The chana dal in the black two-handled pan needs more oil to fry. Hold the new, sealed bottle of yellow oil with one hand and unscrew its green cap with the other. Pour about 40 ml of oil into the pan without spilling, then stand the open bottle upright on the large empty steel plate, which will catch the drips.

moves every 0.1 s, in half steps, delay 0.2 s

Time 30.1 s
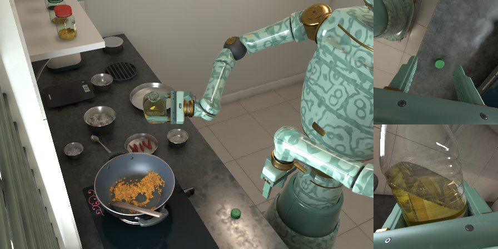C542 R478707502400500496497447585070e559680568 L582728425500600500424500435057e639664382

R501518606475510503500e519494560
R496522607479512501500e519494551
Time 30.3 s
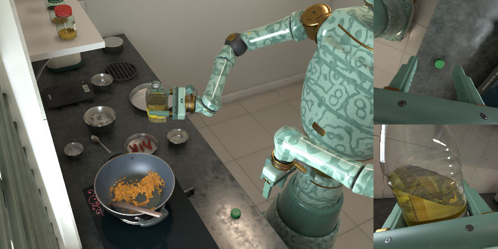C542 R478709510400499498499456590070e560681571 L582728425500600500424500435057e639664382

R495524606482514501500e518494544
R494524607483514503500e517494540
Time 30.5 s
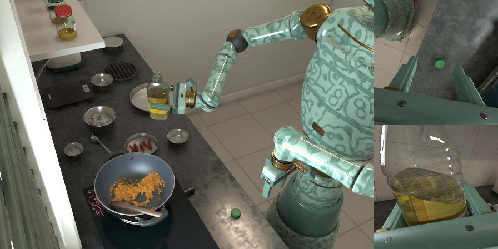C542 R478712524400498503503468595070e564680581 L582728425500600500424500435057e639664382

R492524606483514503500e515494535
R492524609484516501500e515494533
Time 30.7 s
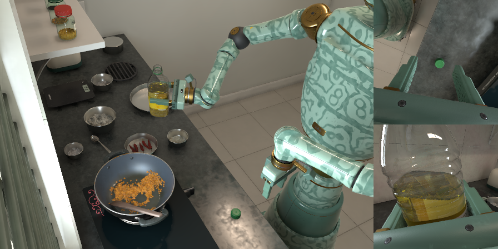C542 R478714533400499507507473596070e565679583 L582728425500600500424500435057e639664382

R494522607484516501500e515494530
R495524606483514503500e515494527
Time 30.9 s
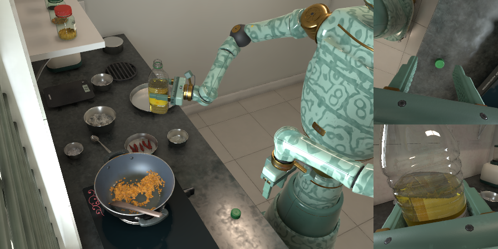C542 R477718547401498513513481597070e567679589 L582728425500600500424500435057e639664382

R494528605484512501500e513496521
R494532605486512500500e511498517
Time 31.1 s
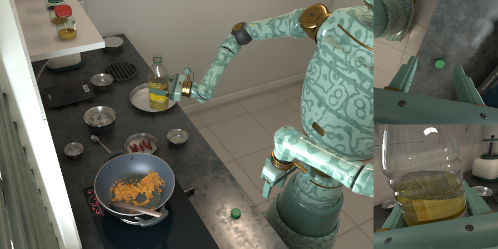C542 R476721559402498519519487597070e569678591 L582728425500600500424500435057e639664382

R495536600489510500500
R495544595492508500500
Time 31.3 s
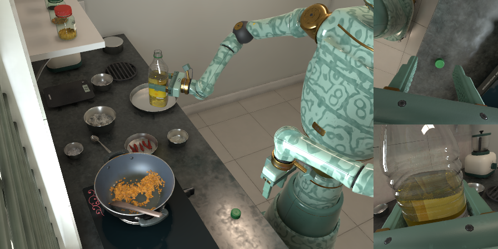C542 R475724570403499523523494597070e570678593 L582728425500600500424500435057e639664382

R495550589494506500500
R498552575
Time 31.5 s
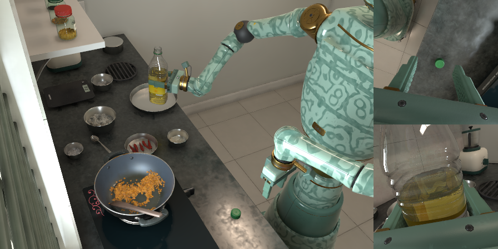C542 R474729581403499526526498597070e571680593 L582728425500600500424500435057e639664382

R500548559
R501546535
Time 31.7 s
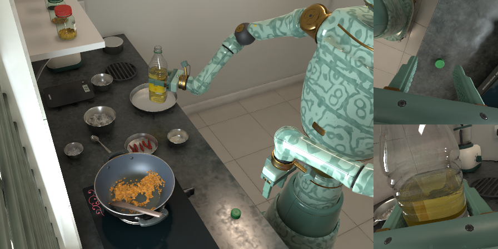C542 R473735590404499527527500596070e572683591 L582728425500600500424500435057e639664382

R501542513
R503532500
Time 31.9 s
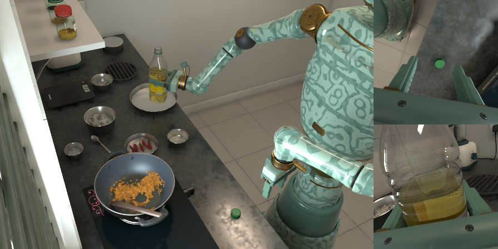C542 R473740596404499527527500596070e573687588 L582728425500600500424500435057e639664382

R503520497
R503508497
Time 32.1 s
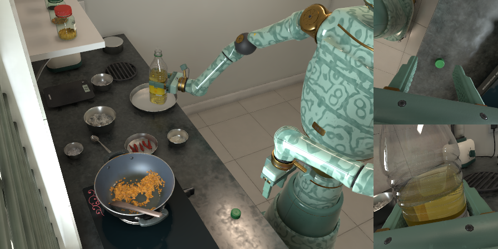C542 R473744597404500527527500596070e573689585 L582728425500600500424500435057e639664382

hold
L500500500
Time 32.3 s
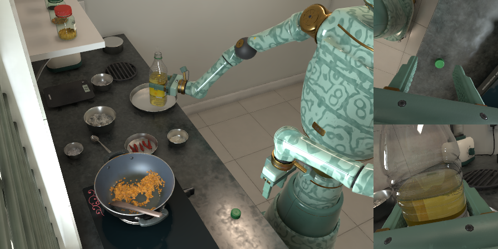C542 R473746597404499528528500596070e573692581 L582728425500600500424500435057e639664382

hold
R503508494499498499540
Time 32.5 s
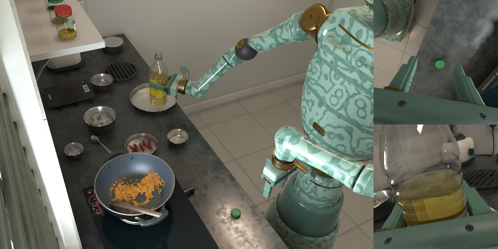C542 R473746597404499528528500596070e573692582 L583728425500600500424500435057e639664382

hold
hold
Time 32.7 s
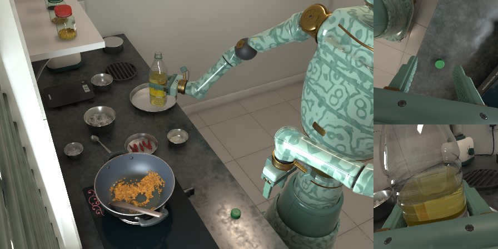C542 R473746597404499528528500596070e573692582 L582728425500600500424500435057e639664382

hold
hold
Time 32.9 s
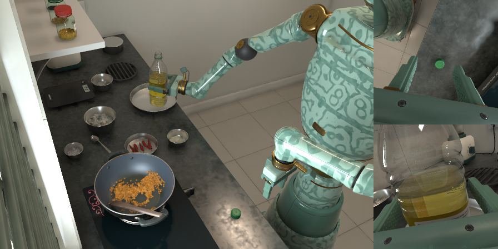C542 R473747597404500527527501596110e573692582 L582728425500600500424500435057e639664382

R516498496
R531498492
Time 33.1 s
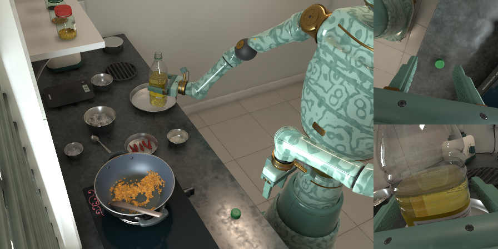C542 R473747597404500527527500596110e573692582 L582728425500600500424500435057e639664382

R551494489e510474550
R568492484e512468555
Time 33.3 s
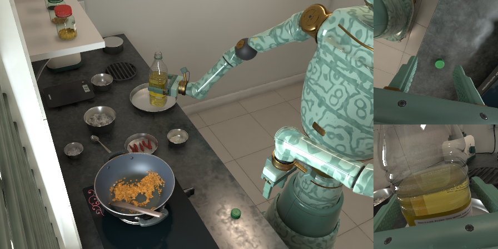C542 R475747596404500527527500596110e574690586 L582728425500600500424500435057e639664382

R578484479
R578474479
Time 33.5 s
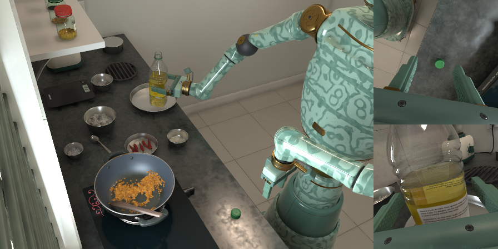C542 R481746594404500527527500596110e575687592 L582728425500600500424500435057e639664382

R567464482501500501500
R552460485
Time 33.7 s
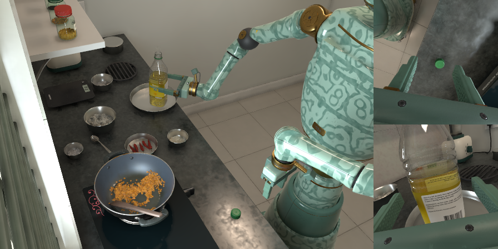C542 R490744592404501527527500596110e577683598 L582728425500600500424500435057e639664381

R535464490
R523474495
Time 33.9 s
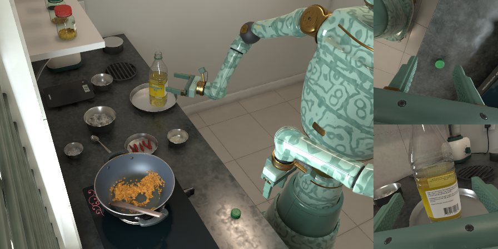C542 R495741590404501527527500596110e578681600 L582728425500600500424500435057e639664381

R511486497
hold
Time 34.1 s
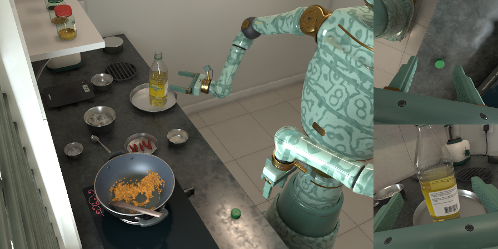C542 R499738589404501527527500596110e579677603 L582728425500600500424500435057e639664381

hold
hold
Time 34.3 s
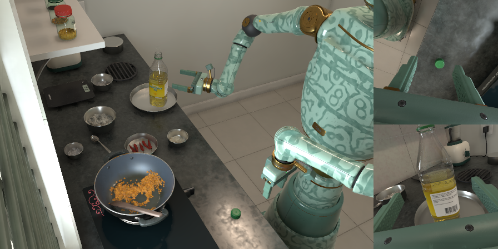C542 R501736588404500527527500596110e580676604 L582728425500600500424500435057e639664381

hold
hold
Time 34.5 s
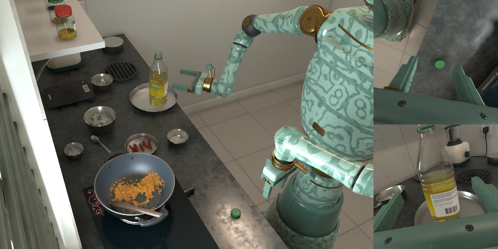C542 R501736589404500527527500596110e580676604 L582728425500600500424500435057e639664381

hold
R499498501
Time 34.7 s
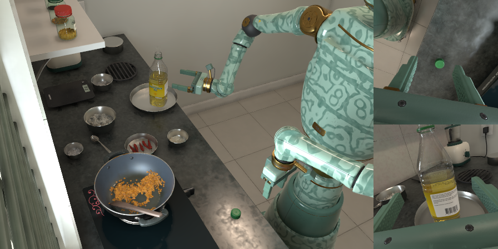C542 R501736589404500527527500596110e580676604 L582728425500600500424500435057e639664381

hold
hold
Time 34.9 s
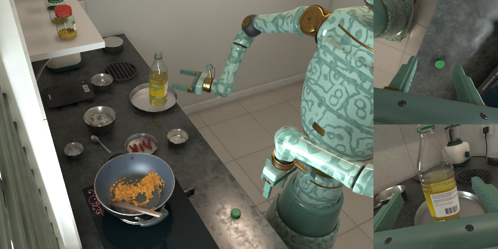C542 R501736589404500527527500596110e580676604 L582728425500600500424500435057e639664381

hold
hold
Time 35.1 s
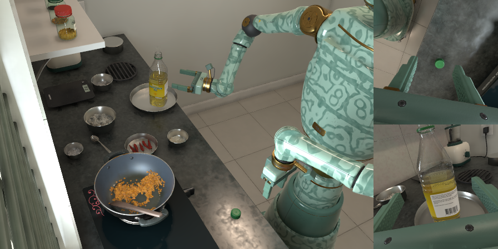C542 R500736589404500527527500596110e580676604 L582728425500600500424500435057e639664381

hold
hold
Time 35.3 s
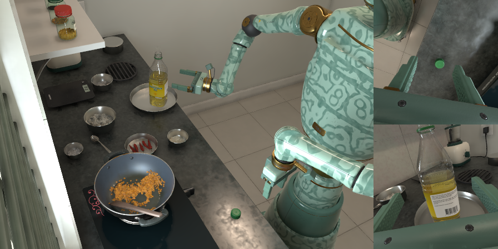C542 R500736589404500527527500596110e580676604 L582728425500600500424500435057e639664381

hold
hold
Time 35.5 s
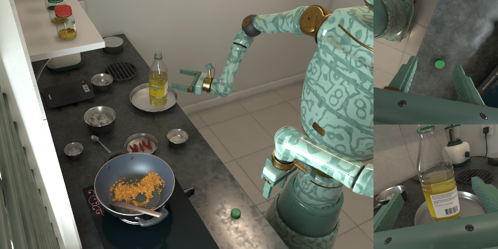C542 R500736589404500527527500596110e580676604 L582728425500600500424500435057e639664381

hold
hold
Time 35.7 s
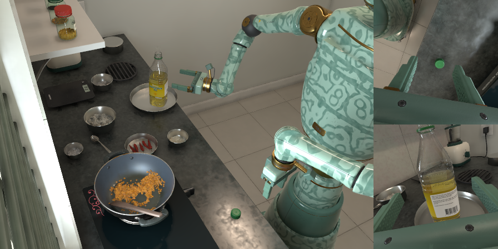C542 R500736589404500527527500596110e580676604 L582728425500600500424500435057e639664381

hold
hold
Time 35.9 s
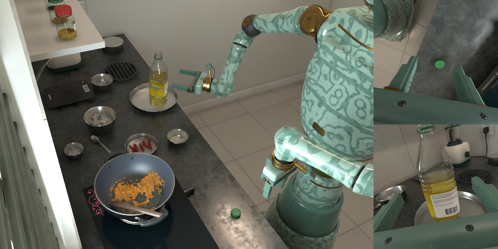C542 R500736589404500527527500596110e580676604 L582728425500600500424500435057e639664381

hold
hold
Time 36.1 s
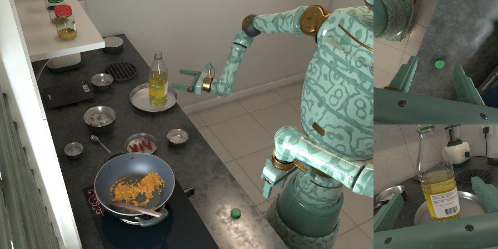C542 R500736589404500527527500596110e580676604 L582728425500600500424500435057e639664381

hold
hold
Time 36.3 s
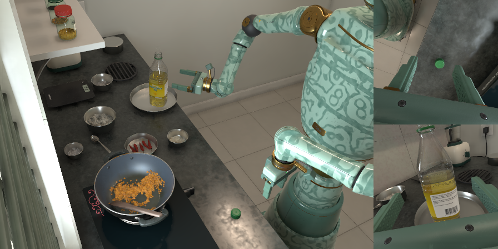C542 R500736589404500527527500596110e580676604 L582728425500600500424500435057e639664381

hold
hold
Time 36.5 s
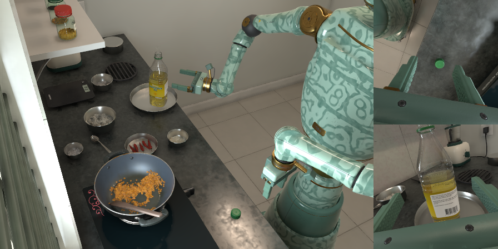C542 R500736589404500527527500596110e580676604 L582728425500600500424500435057e639664381

hold
hold
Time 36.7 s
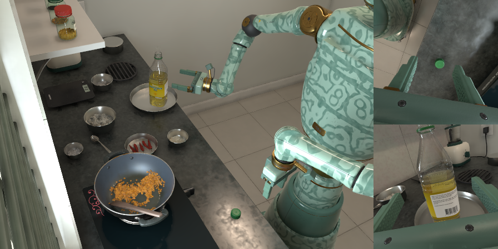C542 R500736589404500527527500596110e580676604 L582728425500600500424500435057e639664381

hold
hold
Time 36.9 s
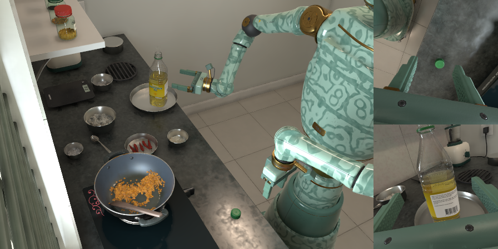C542 R500736589404500527527500596110e580676604 L582728425500600500424500435057e639664381

hold
hold
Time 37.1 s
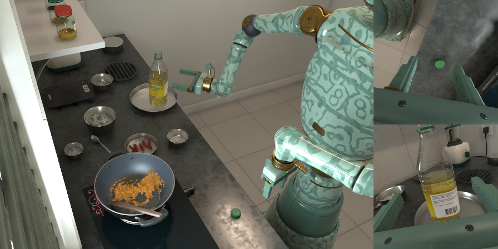C542 R500736589404500527527500596110e580676604 L582728425500600500424500435057e639664381

hold
hold
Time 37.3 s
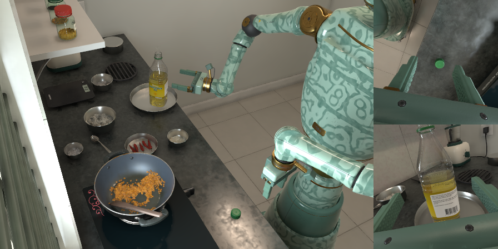C542 R500736589404500527527500596110e580676604 L582728425500600500424500435057e639664381

hold
hold
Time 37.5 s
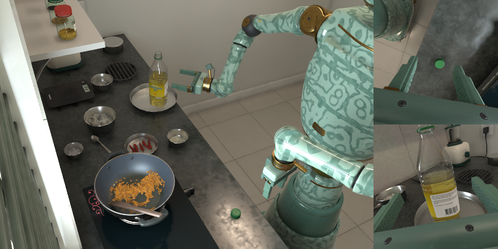C542 R500736589404500527527500596110e580676604 L582728425500600500424500435057e639664381

hold
hold
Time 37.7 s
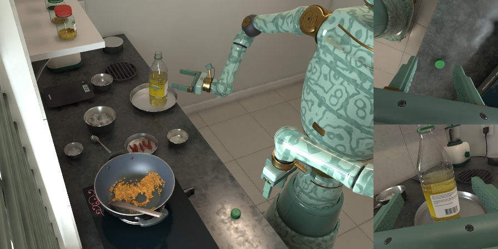C542 R500736589404500527527500596110e580676604 L582728425500600500424500435057e639664381

hold
hold
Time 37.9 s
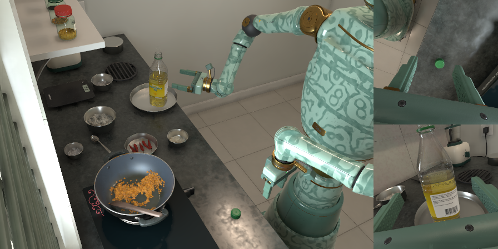C542 R500736589404500527527500596110e580676604 L582728425500600500424500435057e639664381

hold
hold
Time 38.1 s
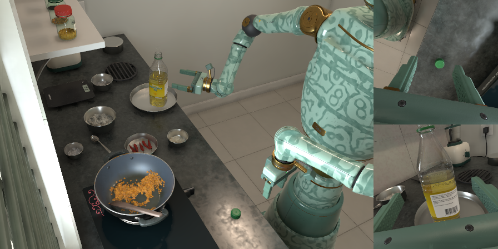C542 R500736589404500527527500596110e580676604 L582728425500600500424500435057e639664381

hold
hold
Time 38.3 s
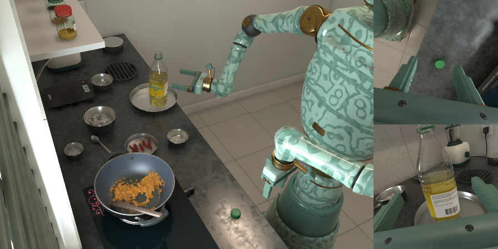C542 R500736589404500527527500596110e580676604 L582728425500600500424500435057e639664381

hold
hold
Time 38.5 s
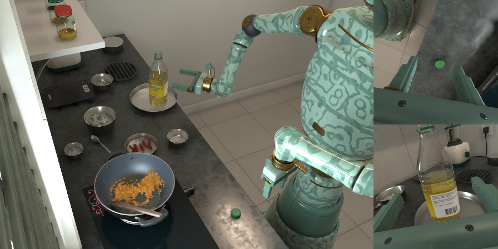C542 R500736589404500527527500596110e580676604 L582728425500600500424500435057e639664381

hold
hold
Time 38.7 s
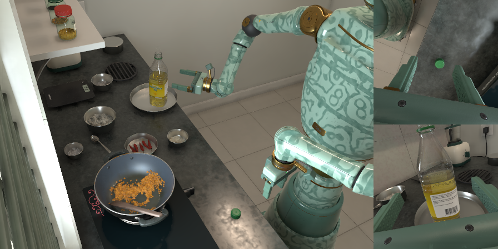C542 R500736589404500527527500596110e580676604 L582728425500600500424500435057e639664381

done
